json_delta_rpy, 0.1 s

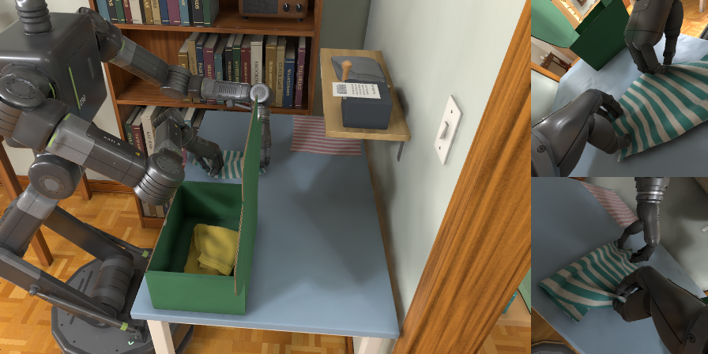R 354 121 775, 2 0 -100, 99 17 2, 0, tips 16 42 122, 21 56 124, 4 58 125, -12 54 122, -28 57 109. L 500 166 776, 1 -1 -100, 9 100 -1, 41, tips 15 -18 124, 21 -74 125, 4 -74 125, -13 -68 122, -28 -71 110. Base. Camera 526 -984 1623, 1 78 -62, 100 0 1

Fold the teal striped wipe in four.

{"right": {"position": {"x": 0.6, "y": 0.4, "z": 0.0}, "little": {"little_x": -0.1, "little_y": -1.8, "little_z": 0.0}}, "left": {"grip": 0.41}}
